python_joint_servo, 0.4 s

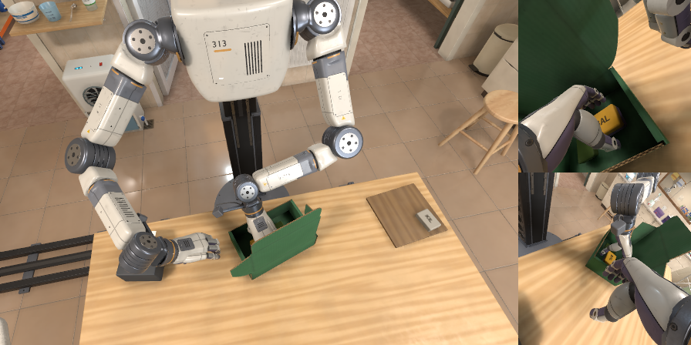R joints 38 42 -47 84 91 -83 -83, 484 -214 933, 0 0 -100, -31 95 0, 70, tips 15 4 125, 21 90 125, 4 89 126, -12 90 122, -27 92 108. L joints 40 10 -87 88 4 -89 100, 460 -29 840, 0 0 -100, -96 -29 0, 81, tips 15 2 125, 21 -95 126, 4 -95 126, -12 -95 121, -27 -98 106. Torso joints 847. Base. Camera 804 -64 1762, -56 8 -82, 19 98 -4
right.servo_j([0.661, 0.741, -0.822, 1.470, 1.589, -1.441, -1.446])
right.gripper.move(0.070)
right.move_thumb(0.015, 0.004, 0.125)
right.move_index(0.021, 0.090, 0.125)
right.move_middle(0.004, 0.089, 0.126)
right.move_ring(-0.012, 0.090, 0.122)
right.move_little(-0.027, 0.092, 0.108)
left.servo_j([0.698, 0.176, -1.514, 1.543, 0.072, -1.546, 1.741])
left.gripper.move(0.081)
left.move_thumb(0.015, 0.002, 0.125)
left.move_index(0.021, -0.095, 0.126)
left.move_middle(0.004, -0.095, 0.126)
left.move_ring(-0.012, -0.095, 0.121)
left.move_little(-0.027, -0.098, 0.106)
torso.move(0.847)
base.move(0.000, 0.000, 0.000)

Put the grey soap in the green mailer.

left.servo_j([0.709, 0.183, -1.501, 1.583, 0.083, -1.581, 1.728])
left.move_index(0.021, -0.095, 0.125)
left.move_little(-0.028, -0.096, 0.106)
